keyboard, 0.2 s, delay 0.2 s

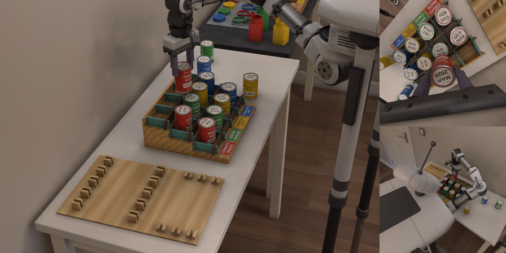R -49 830 1501, 1 100 0, -72 1 -70, 53. Base. Camera 1056, -2 57 82, 100 3 0

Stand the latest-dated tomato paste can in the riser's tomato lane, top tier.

> a26 f11 s23 x10
